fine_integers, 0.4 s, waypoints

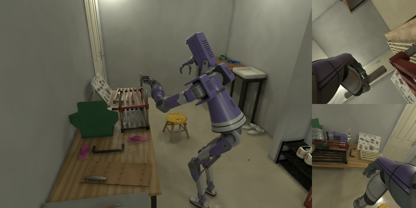R 473 -349 369, -8 29 -95, 95 32 1, 71, tips 15 4 125, 21 89 125, 4 90 125, -12 90 121. L 752 8 335, 97 26 0, -26 97 0, 14, tips 15 -31 124, 21 -60 125, 4 -60 126, -13 -59 121. Base. Camera -480 1365 955, 55 -71 -43, -79 -61 -1
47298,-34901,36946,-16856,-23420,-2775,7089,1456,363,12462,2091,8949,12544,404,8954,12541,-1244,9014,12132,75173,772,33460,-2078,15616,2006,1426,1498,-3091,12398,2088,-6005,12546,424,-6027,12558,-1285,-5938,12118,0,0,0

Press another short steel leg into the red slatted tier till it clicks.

47305,-34912,36961,-16854,-23420,-2776,7095,1462,307,12462,2095,8950,12546,373,9024,12540,-1221,9041,12133,75231,643,32658,-1840,15667,2253,28,1543,-5658,11412,2019,-4556,11979,465,-5579,12398,-1240,-5488,11994,8,10,0
